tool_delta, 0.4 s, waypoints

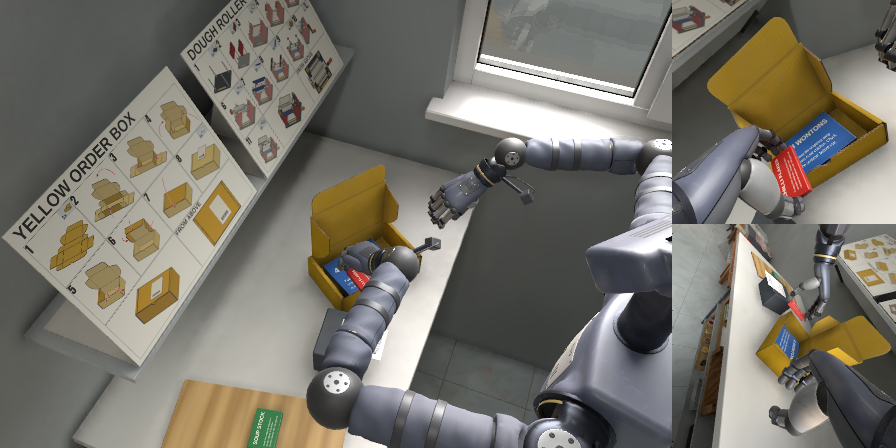R 273 1188 1033, -23 96 15, -82 -11 -56, 32, tips 15 23 124, 21 70 125, 4 70 126, -13 71 122, -27 73 109. L 67 1166 851, -5 100 8, 54 9 -84, 70, tips 15 -5 124, 21 -90 125, 4 -89 125, -13 -86 122, -27 -87 110. Base. Camera 1286, 0 76 65, 100 0 0

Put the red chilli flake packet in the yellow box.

R500500500500500500501t500500500i500500500m500500500r500500500l500500500 L571467514502500499486t500488500i500506500m500505499r500501500l500499500 B500500500
